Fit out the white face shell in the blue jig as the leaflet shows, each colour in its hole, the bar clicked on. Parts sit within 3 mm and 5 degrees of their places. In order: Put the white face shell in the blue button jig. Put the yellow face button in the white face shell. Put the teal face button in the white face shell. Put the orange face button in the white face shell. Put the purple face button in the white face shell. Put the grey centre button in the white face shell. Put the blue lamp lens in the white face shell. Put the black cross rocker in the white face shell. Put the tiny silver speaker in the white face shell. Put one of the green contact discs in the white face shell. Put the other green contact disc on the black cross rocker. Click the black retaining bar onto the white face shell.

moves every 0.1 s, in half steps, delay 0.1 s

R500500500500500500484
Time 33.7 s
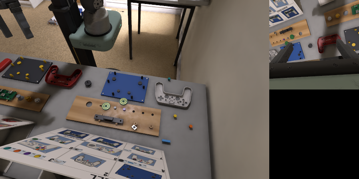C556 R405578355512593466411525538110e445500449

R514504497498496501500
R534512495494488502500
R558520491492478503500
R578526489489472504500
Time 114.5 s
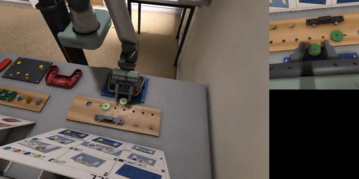C556 R486645335485564425402500520048e464526403

R500516500
hold
hold
R501500502500500500483
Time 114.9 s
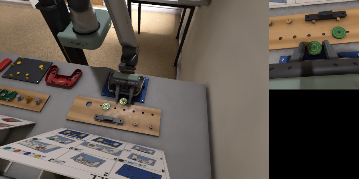C556 R486649334485564425402500520048e466529401

hold
R500500500
hold
hold
hold
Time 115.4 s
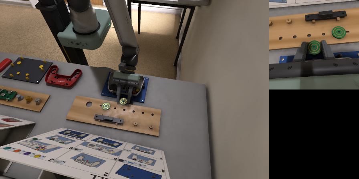C556 R486649334485564425402500520037e466529401

R500482500
R500464500
R503450503e475466525
R509448509
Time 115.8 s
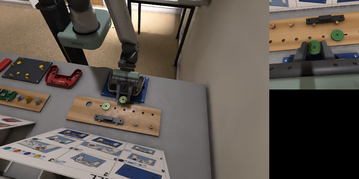C556 R486644335485564425402500520037e465526403

R524460528502500499500
R545478546504500499500
R549494551504500501500
R545506546504500501500
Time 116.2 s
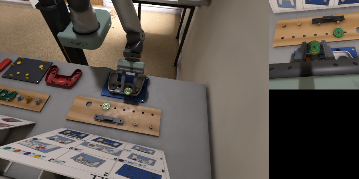C556 R493636342485566426402500520037e463520410

R532518533
R518524517
R506518506
hold
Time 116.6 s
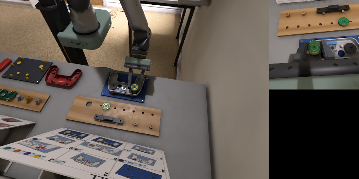C556 R499640348485567427402500520037e468522411

hold
R500500500
R500502500
R501506502
R501508502
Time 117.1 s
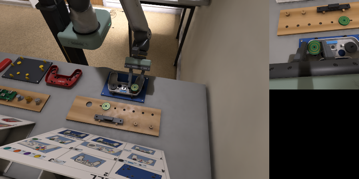C556 R499641348485567427402500520037e468523411

R501510502
R500512500
R500510500
hold
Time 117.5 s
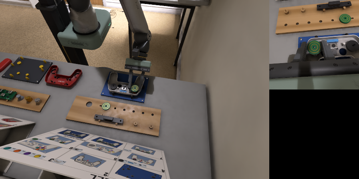C556 R499643348485567427402500520037e469524410

hold
hold
R500500500500500500510
R500500500500500500505
hold
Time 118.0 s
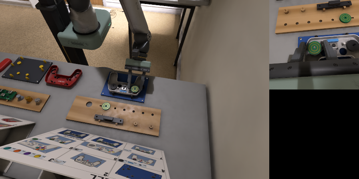C556 R499643348485567427402500520043e470524409

hold
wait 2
R497488497
R489468493
R473460484500506500506
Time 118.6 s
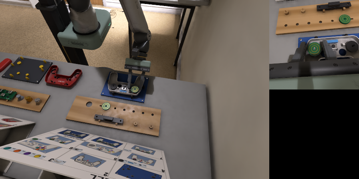C556 R498642348485567427402500520042e469524410

R449468468502516499500
R428480456502524499500
R415490448500528500500e472498478
R412500445500530500500e475506470
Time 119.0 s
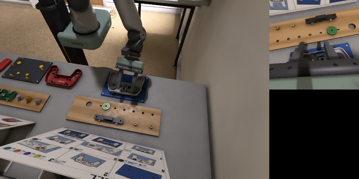C556 R486635341476567430405500532048e463519411

R413508449500530500500e482512470
R430514460498524501500e489514472
R448522471498516501500
R470530480500508500500
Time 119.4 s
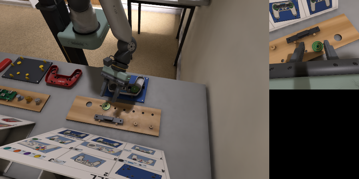C556 R469638330463567436414500550048e458521405

R486536490
R495530497
R500514500
hold
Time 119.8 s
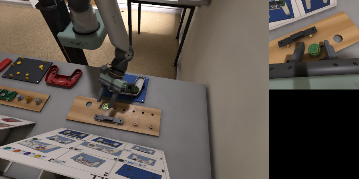C556 R466644328461567437415500552048e460526400

hold
hold
R501514502
R501528502
R502526499
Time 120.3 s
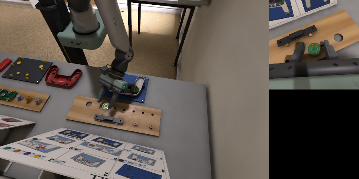C556 R466646329461567437415500552048e460527399

R500514500
R500506500
hold
hold
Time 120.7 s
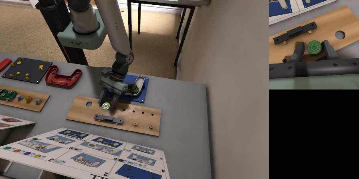C556 R466649329461567437415500552048e462529397

R500500500500500500484
hold
hold
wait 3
R500482500
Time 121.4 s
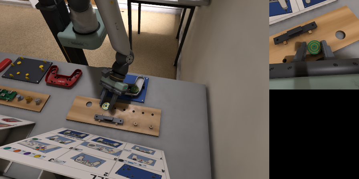C556 R466649329461567437415500552037e462529397

R500462500
R500448506
R502446512500502500500
R506460525500510500500
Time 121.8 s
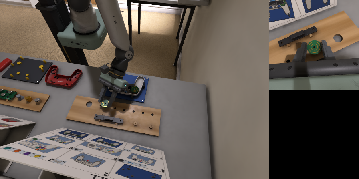C556 R466642329461567437415500552037e460525401

R509480539500520500500
R513492551501528502500
R514496561501534502500e516504505
R515500563500536500500
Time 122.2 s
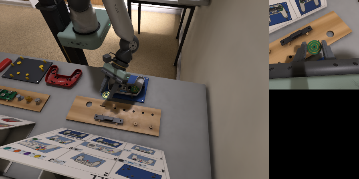C556 R468636337453567442422500563037e460521406

R513502559500534500500
R512506549500528500500
R508512537500522500500
R505520528
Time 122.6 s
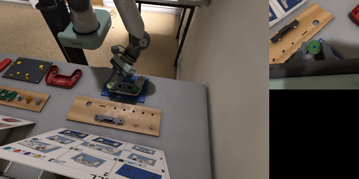C556 R471637350441567455440500580037e464523407

R506524517501504502500
R503516509
hold
hold
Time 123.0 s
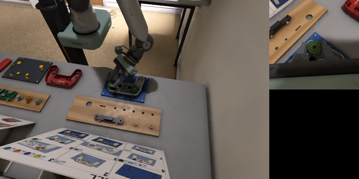C556 R472641354438566459445500583037e468526406

hold
hold
R502504499
R502510499
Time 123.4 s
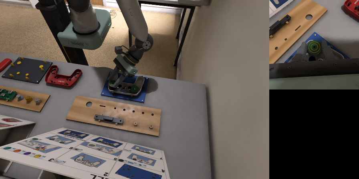C556 R472641354438567459445500583037e468526406

R500512500
R500510500
R500510500
R500512500
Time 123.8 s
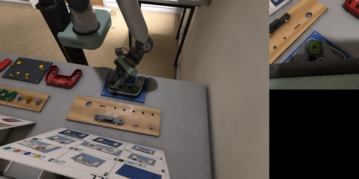C556 R473643354438567459445500583037e469527405

R500510500
hold
hold
hold
R500500500500500500510
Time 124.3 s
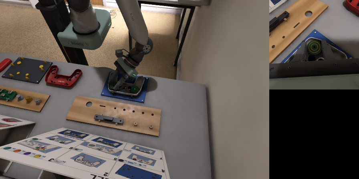C556 R473645354438567459445500583037e470528404

R500500500500500500505
hold
hold
hold
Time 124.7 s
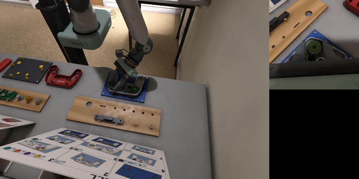C556 R473645354438567459445500583042e470528404

hold
R499490498
R500468494
R500456487500494500508
R499464477498484501500
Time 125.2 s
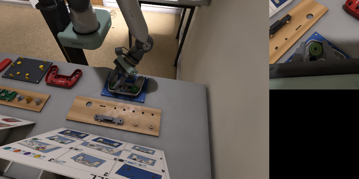C556 R473640353438567458444500583042e468526405

R499478466497474503500
R501490458497468503500e485490501
R501496453497464503500e486494496
R502498449495464504500e489496497
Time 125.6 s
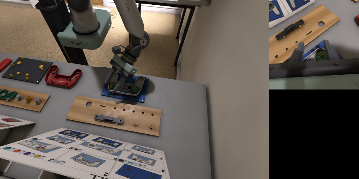C556 R472636345447565445428500570050e465522408

R502498449495464504500
R501500447494464502500
R502500449494464502500
R502500451494464502500
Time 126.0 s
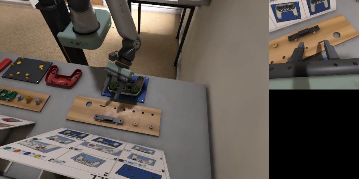C556 R473636334462561430412500548050e462522407

R502500455494464502500
R501500464496466501500
R503506472496474501500
R500512475498484501500
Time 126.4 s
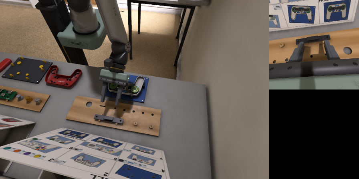C556 R473636324481558421403500524050e459522405

R500514481
hold
hold
hold
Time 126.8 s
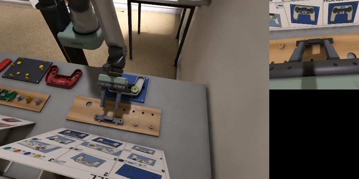C556 R473638321484558420402500519050e458524402

R500500500
R500504494
R497510478
R493514466498498501500
R492516465
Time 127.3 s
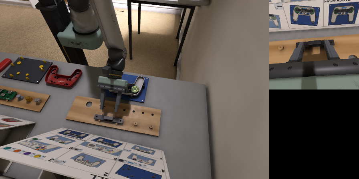C556 R473639318485558420402500519050e458525401

R494520470
R496524482
R498522494
R499516498
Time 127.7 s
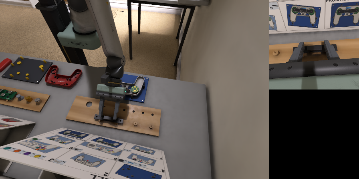C556 R471644313485557419402500518050e459529396

R502508499
hold
hold
R500500500502500499480
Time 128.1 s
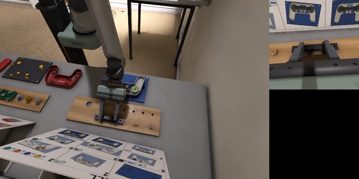C556 R472646313485557419402500518050e459531394

hold
hold
hold
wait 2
R500480500
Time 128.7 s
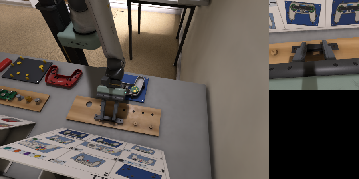C556 R472646313485558420402500518039e459531394

R501458502e484472522
R504450513
R509454527
R519468551
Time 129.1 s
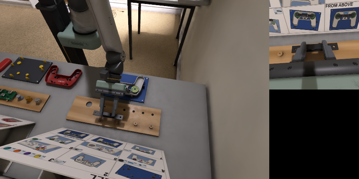C556 R472637315485558420402500518039e457526399

R528482571
R532494584498502501500
R532500589
R534502588500502500500
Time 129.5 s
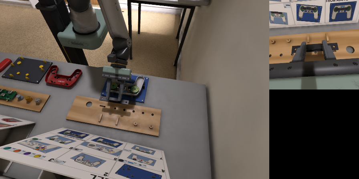C556 R478634331485557419402500518039e459520408

R532504584
R527508569
R519516551
R511524532e518514492
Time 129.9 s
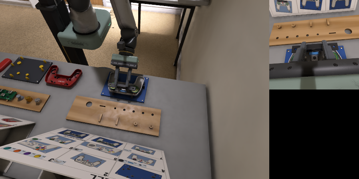C556 R485635348484557419402500519039e464518414

R508528518e516518484
R503520508
hold
hold
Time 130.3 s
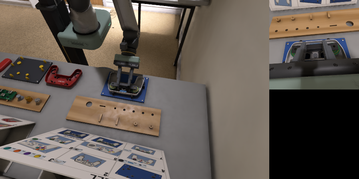C556 R486639351484557419402500519039e467521412

hold
R500504500
R499508498
R499510498
R500510500
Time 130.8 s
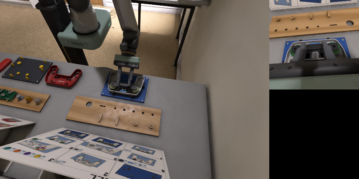C556 R486640351484557420402500519039e468522412

R500510500
R500508500
hold
hold
